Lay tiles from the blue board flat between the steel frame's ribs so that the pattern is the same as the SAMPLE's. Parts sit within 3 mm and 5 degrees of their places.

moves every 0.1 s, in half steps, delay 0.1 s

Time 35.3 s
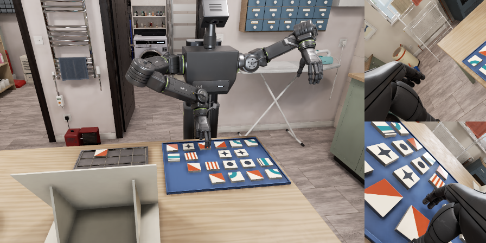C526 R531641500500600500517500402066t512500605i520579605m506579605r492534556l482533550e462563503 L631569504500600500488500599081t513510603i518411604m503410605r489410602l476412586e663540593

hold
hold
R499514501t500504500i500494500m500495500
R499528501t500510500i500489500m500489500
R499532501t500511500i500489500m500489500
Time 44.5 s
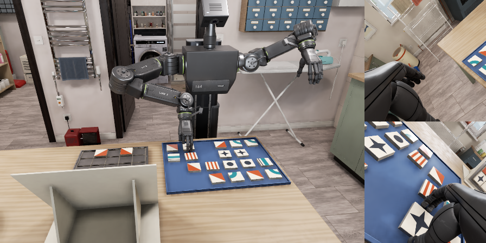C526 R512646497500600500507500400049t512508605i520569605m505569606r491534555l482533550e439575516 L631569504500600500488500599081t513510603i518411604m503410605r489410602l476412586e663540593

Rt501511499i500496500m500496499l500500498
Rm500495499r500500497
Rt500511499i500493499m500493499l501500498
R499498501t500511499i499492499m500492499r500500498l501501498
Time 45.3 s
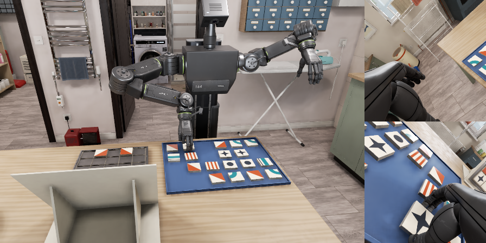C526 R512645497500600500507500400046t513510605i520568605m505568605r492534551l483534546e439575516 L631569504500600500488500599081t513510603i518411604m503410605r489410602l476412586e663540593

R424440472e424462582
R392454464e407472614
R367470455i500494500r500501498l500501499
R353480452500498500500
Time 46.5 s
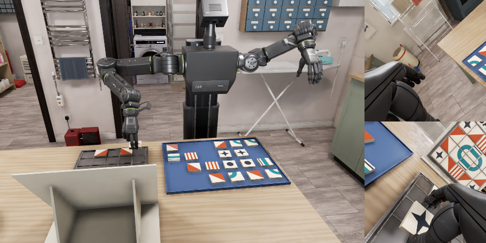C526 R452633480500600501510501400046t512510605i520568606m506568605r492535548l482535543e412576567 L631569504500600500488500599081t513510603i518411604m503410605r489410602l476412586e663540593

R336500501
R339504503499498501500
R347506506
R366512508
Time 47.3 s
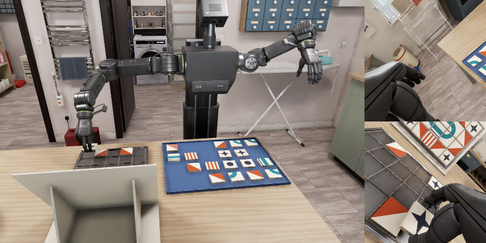C526 R407637480501600500511500401046t512510605i520568606m506568605r492535548l482535543e412579575 L630569504500600500488500599081t513510603i518411604m503410605r489410602l476412586e663540593

hold
hold
Rt502513498r500501499l500501499
hold
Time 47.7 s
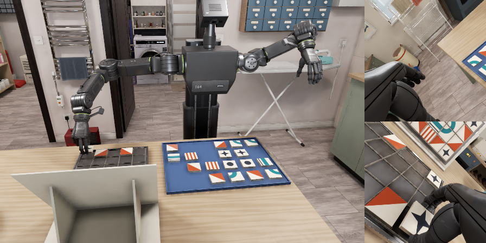C526 R404639480500600500511500401046t512510605i520568606m506568605r492535548l482535543e412579574 L630569504500600500488500599081t513510603i518411604m503410605r489410602l476412586e663540593

hold
hold
R504498501
hold
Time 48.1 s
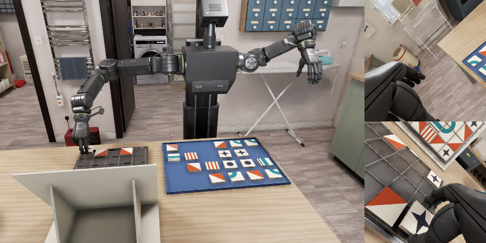C526 R404639480500600500511500401046t514510604i520568606m506568605r492536547l482536542e412579574 L630569504500600500488500599081t513510603i518411604m503410605r489410602l476412586e663540593

hold
Rt500513499r500501500
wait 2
R500512503500498500500
R500524503
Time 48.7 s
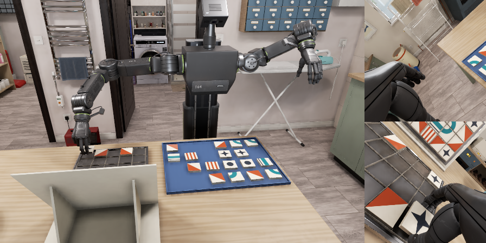C526 R404639480500600500511500401046t513510605i520568606m506568605r492536547l482536542e412579574 L630569504500600500488500599081t513510603i518411604m503410605r489410602l476412586e663540593

R500528503
R500522503
hold
R500504503
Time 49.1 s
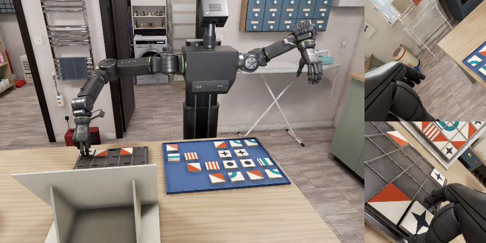C526 R404643480500600501512501401046t513510605i520568606m506568605r492536547l482536542e412578573 L630569504500600500488500599081t513510603i518411604m503410605r489410602l476412586e663540593

hold
hold
R501500501t499510499i500495499m500495499
Rt500503500i500498500m500498500
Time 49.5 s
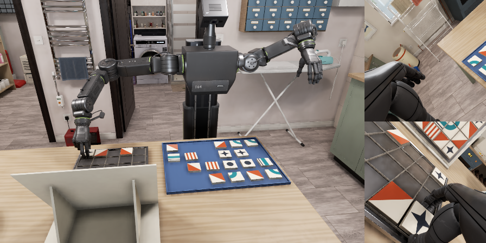C526 R404644480500600500512500401046t513510605i520568606m506568605r492536547l482536542e412578573 L630569504500600500488500599081t513510603i518411604m503410605r489410602l476412586e663540593

R501500501t500499500i500501500m500501500
R501498501t501499500i500502500m500501500
R500490503t500498500i500502500m500502500
R503478503t500498500i500503500m500502500
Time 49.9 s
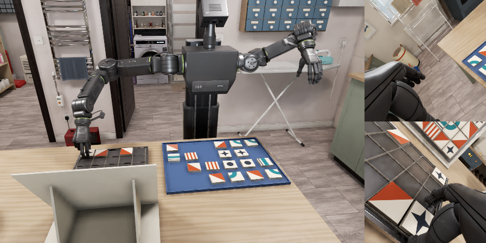C526 R404644480500600501512501401049t513508605i520569606m506569605r492536547l482536542e412578573 L631569504500600500488500599081t513510603i518411604m503410605r489410602l476412586e663540593

R523460503t500495500i500505500m500506500r500499501l500499501e500508514
R547448504t500492500i500509500m500509500r500500503l501497502e502512524
R582448503500498500500r500498505l500499503
R612460504r500499503l501498503
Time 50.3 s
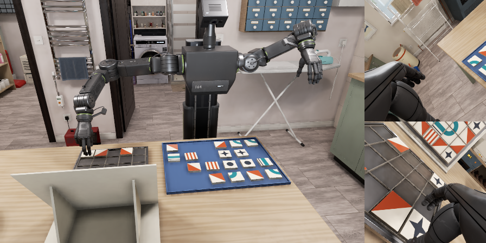C526 R408638481500600500512500401062t513502605i520576606m506576606r492536549l482534544e412579575 L630569504500600500488500599081t513510603i518411604m503410605r489410602l476412586e663540593

R639474505r500498504l500500505
R656484505499498499500
R665490506499498499500r500499503l500500503
R668492506
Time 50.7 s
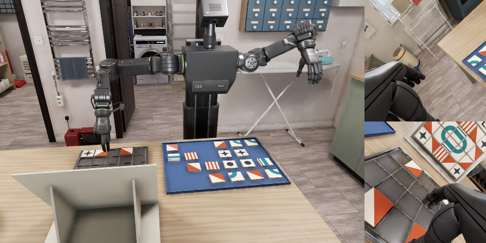C526 R430634481499600500513500401067t513499605i520579606m506579605r492534553l482533549e412579576 L631569504500600500488500599081t513510603i518411604m503410605r489410602l476412586e663540593

R668496506r500500502l500500501
R668498506
R668498506
R668498506500498497500
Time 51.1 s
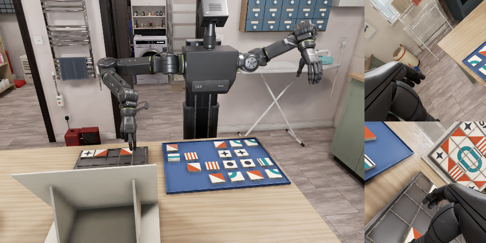C526 R457633481499600500514500401067t513499605i520579606m506579605r492534555l482533550e412576568 L631569504500600500488500599081t513510603i518411604m503410605r489410602l476412586e663540593

R667498508e535466366 Le500502500
R667498508
R665498506500498500500
R665498506500498500500
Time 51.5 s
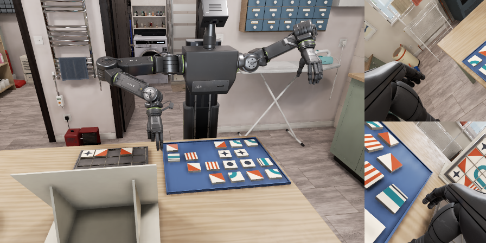C526 R484633482500600500514500401067t513499605i520579606m506579605r492534556l482533550e416571547 L631569504500600500488500599081t513510603i518411604m503410605r489410602l476412586e663540593

R667498505e614474343
R668498506e628484354
R667500508499498499500e639488368
R667500508e655482383
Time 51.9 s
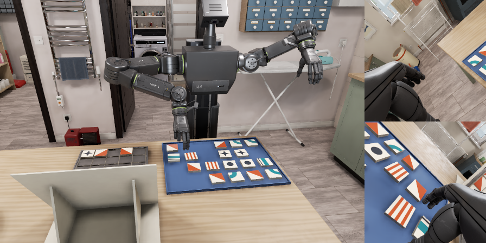C526 R511633483499600500515500401067t513499605i520579606m506579605r492534556l482533550e433566522 L631569504500600500488500599081t513510603i518411604m503410605r489410602l476412586e663540593

R667500508e675458400
R667500508e689444420
R667502508499498499500e692448443
R664504508e685464464
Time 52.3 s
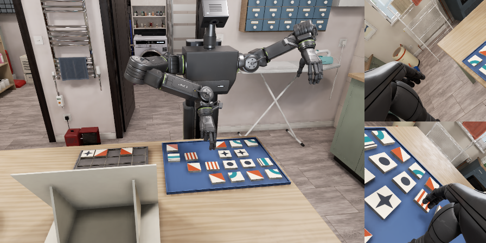C526 R538634484499600500515500401067t513499605i520579606m506579605r492534556l482533550e460561504 L631569504500600500488500599081t513510603i518411604m503410605r489410602l476412586e662540593

R651510506e664488480
R636518505500498497500e641508491
R605532505e606530495
R575544504
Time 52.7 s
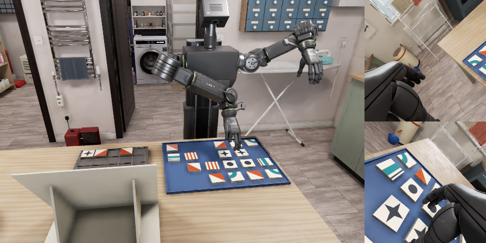C526 R562636484499600500516500401067t513499605i520579606m506579605r492534556l482533550e488557499 L631569504500600500488500599081t513510603i518411604m503410605r489410602l476412586e663540593

R542538503499498499500
hold
hold
hold
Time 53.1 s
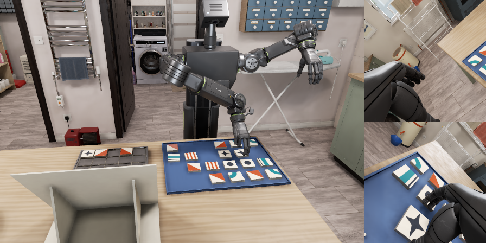C526 R570641485500600500517500401067t513499605i520579606m506579605r492534556l482533550e498562499 L631569504500600500488500599081t513510603i518411604m503410605r489410602l476412586e662540593

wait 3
R496500501
R493500501
hold
hold
